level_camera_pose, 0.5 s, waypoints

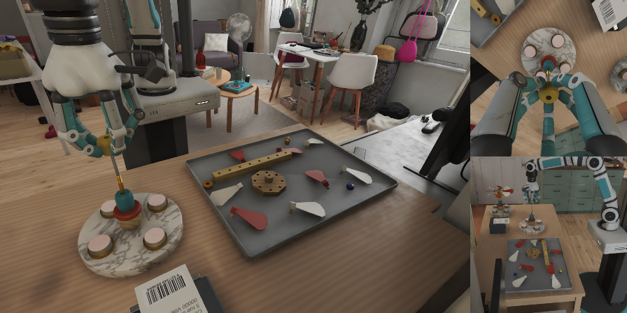R -198 208 345, 0 100 0, -88 0 -48, 28, tips 0 -22 146, 20 -7 147, 13 18 146, -13 18 147, -21 -7 146. Base. Camera 431, 2 56 83, 100 -3 0
R451552336500600500412500452028t500500500i500500500m500500500r500500500l500500500 B500500500

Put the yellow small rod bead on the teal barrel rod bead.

R451566336500600500412500452013t500509496i488504494m494490495r507490494l510502495
